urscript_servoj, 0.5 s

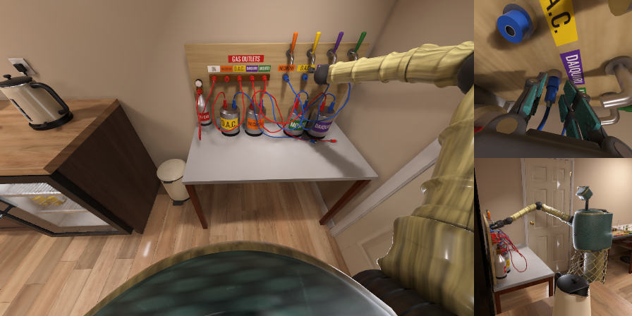R joints 126 44 31 77 40 45 43, 1032 -620 350, 78 -54 -33, -6 -58 81, 34. Torso joints 558. Base. Camera 131 -11 687, 69 -8 -72, -12 -99 0
servoj([2.1961, 0.7647, 0.5490, 1.3415, 0.6964, 0.7789, 0.7463])
rq_move(177)
set_torso([0.558])
set_base([0.000, 0.000, 0.0000])

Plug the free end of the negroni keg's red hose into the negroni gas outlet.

servoj([2.3349, 0.8808, 0.5413, 1.6127, 0.6409, 1.0430, 0.9202])
set_base([0.000, 0.000, -0.0003])
